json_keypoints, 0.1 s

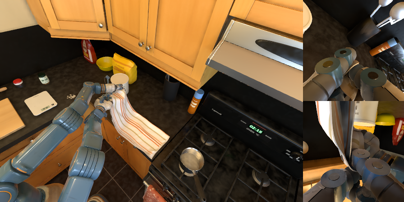R 629 316 1162, 83 53 -14, -54 84 -5, 0, tips 0 4 111, 23 1 115, -22 -8 110. L 762 359 1127, 89 -32 -33, 3 -69 73, 0, tips 0 -1 113, 22 -5 118, -22 -5 117. Camera 296 -293 1870, 53 41 -74, 67 -74 8
{"right": {"points": [528.5, 252.1, 1178.9, 634.0, 307.8, 1162.9, 623.1, 324.5, 1161.8], "thumb": [0.0, 3.6, 110.6], "index": [23.5, 0.5, 115.2], "middle": [-22.2, -7.5, 110.0]}, "left": {"points": [655.4, 397.3, 1166.8, 762.3, 352.3, 1134.3, 761.8, 366.0, 1119.8], "thumb": [0.0, -0.8, 112.9], "index": [22.0, -5.0, 117.8], "middle": [-21.9, -4.8, 117.1]}}

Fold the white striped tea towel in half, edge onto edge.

{"right": {"points": [531.4, 259.5, 1173.5, 635.8, 317.4, 1157.6, 624.5, 333.9, 1156.3], "thumb": [0.0, 13.2, 101.8], "index": [15.4, -10.4, 107.1], "middle": [-15.6, -10.7, 108.1]}, "left": {"points": [663.8, 400.8, 1173.1, 771.9, 358.3, 1141.5, 772.6, 373.9, 1129.0], "thumb": [0.0, -12.8, 103.0], "index": [15.2, 6.4, 110.9], "middle": [-15.6, 4.9, 110.4]}}
